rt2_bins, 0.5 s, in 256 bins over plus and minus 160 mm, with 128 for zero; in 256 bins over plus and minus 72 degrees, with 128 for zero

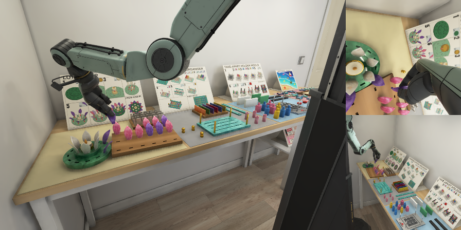R 627 -125 127, -60 -18 -78, 71 -57 -41, 0, tips 20 45 148, 23 64 150, 8 53 77, -14 50 69. Base. Camera 209 425 357, 24 -90 -36, -97 -25 -2

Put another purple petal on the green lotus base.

0 203 205 127 127 126 180 255 128 128 128 128 128 128 128 128 128 128 128 128 128 128 128
